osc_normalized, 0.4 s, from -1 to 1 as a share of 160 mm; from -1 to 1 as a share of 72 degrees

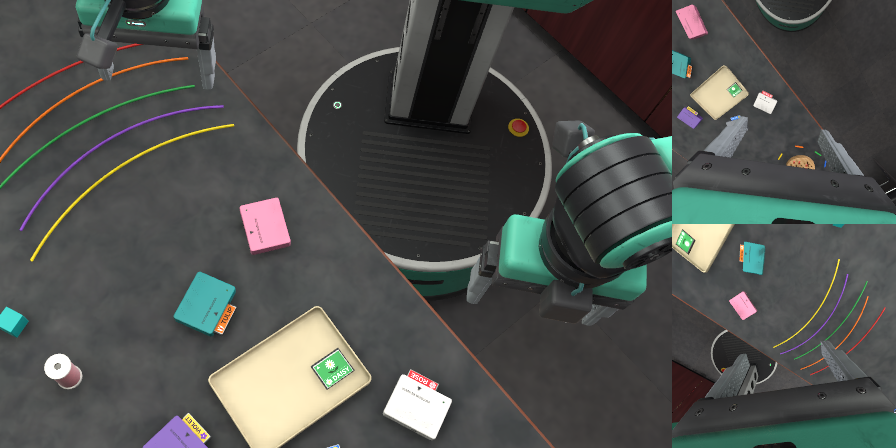R 412 -399 259, 2 0 -100, 5 -100 0, 100. L 635 4 292, 0 0 -100, 7 100 0, 98. Camera 887 -191 949, -42 1 -91, -11 99 6

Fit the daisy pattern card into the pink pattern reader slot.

[0.062, 0.286, -0.491, 0.012, -0.055, 0.129, -0.52, 0.031, -0.334, -0.432, -0.001, -0.002, -0.204, -0.45]
